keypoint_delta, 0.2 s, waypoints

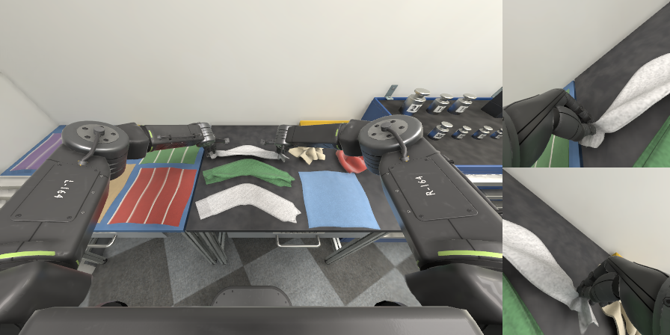R 127 546 548, 1 100 3, 21 -3 98, 0, tips 11 39 104, 18 41 105, 2 41 106, -10 38 103, -23 40 92. L -172 546 557, 0 100 3, 18 3 -98, 0, tips 12 -31 105, 18 -43 106, 4 -41 106, -11 -39 102, -24 -40 92. Base. Head 0 50. Camera 1395, 0 77 64, 100 0 0

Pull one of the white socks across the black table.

R500472498501500499501500499t508539473i496476486m503487492r500501500l500500500 L500472498500500498500500498t507458473i496525487m500513492r500500500l500500500 B500500500 E501500
